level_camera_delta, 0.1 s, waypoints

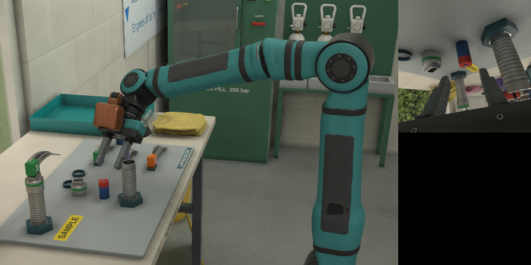R -225 603 1279, -31 69 -66, 90 -1 -43, 46. Camera 701, 0 38 93, 100 -1 0

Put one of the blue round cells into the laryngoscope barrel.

R499508494496493502500
